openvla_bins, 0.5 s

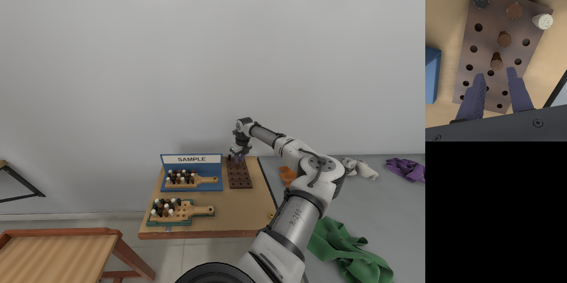R 148 103 788, 0 80 60, 86 -31 41, 28. Base. Camera 648, 0 -80 -60

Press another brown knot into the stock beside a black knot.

129 133 134 128 128 128 65 128 128 128
